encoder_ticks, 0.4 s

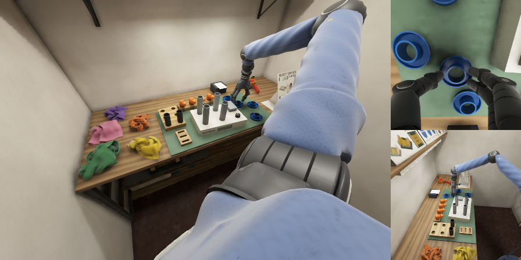R joints -16 110 -18 76 -60 27 21, 504 -986 59, 0 0 -100, 46 89 0, 53, tips 0 -39 176, 15 37 178, -15 36 178. Torso joints 610. Base. Head -46 44. Camera 111 -69 629, 50 -51 -70, -72 -70 0
1869,3303,1847,2915,1362,2350,2282,53,0,-39,176,15,37,178,-15,36,178,610,0,0,2048,1525,2548

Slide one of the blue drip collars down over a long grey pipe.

1859,3295,1853,2914,1368,2343,2284,39,0,-31,176,15,29,178,-15,29,178,610,0,0,2048,1525,2548
